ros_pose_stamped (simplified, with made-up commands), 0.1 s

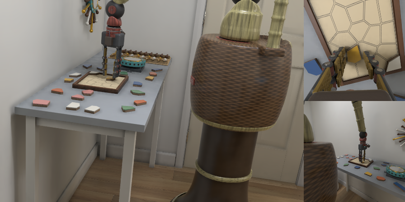R 535 -185 49, 0 0 -100, 88 -48 0, 42. Base. Camera 601 1467 457, -15 -94 -30, -99 13 10
pose: {position: {x: 0.5354, y: -0.1853, z: 0.0491}, orientation: {x: 0.861, y: 0.509, z: 0.001, w: 0.001}}
gripper: {position: 0.0424}
base: {forward: 0.0000, left: 0.0000, turn_left: 0.000}

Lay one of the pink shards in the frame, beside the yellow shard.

pose: {position: {x: 0.5410, y: -0.1714, z: 0.0615}, orientation: {x: 0.849, y: 0.528, z: 0.001, w: 0.000}}
gripper: {position: 0.0552}
base: {forward: 0.0000, left: 0.0002, turn_left: 0.000}
